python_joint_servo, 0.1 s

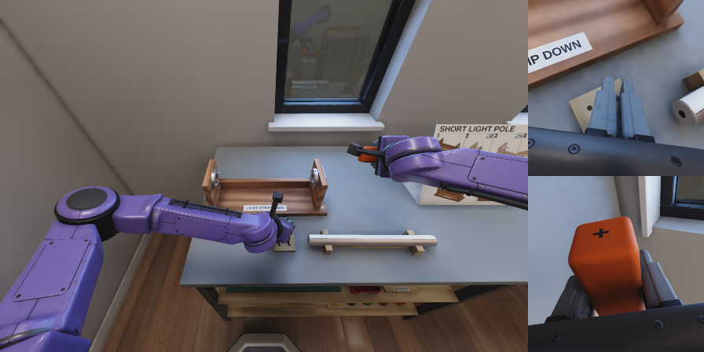R joints 163 57 24 127 -102 -70 -172, 559 -324 267, 79 -26 -55, 57 0 82, 46. L joints 88 24 74 116 19 64 62, 470 -76 46, 55 -44 -71, -58 -81 6, 8. Torso joints 687. Base. Head 0 45. Camera 132 -1 605, 71 0 -71, 0 -100 0
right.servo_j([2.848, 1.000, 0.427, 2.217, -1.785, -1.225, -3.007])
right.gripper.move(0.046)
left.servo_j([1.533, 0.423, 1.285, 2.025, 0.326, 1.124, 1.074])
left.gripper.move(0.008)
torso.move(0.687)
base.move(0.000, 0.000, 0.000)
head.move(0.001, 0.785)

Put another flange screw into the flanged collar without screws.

right.servo_j([2.849, 0.998, 0.428, 2.218, -1.782, -1.227, -3.007])
right.gripper.move(0.036)
left.servo_j([1.512, 0.472, 1.365, 2.011, 0.448, 1.053, 1.089])
left.gripper.move(0.000)
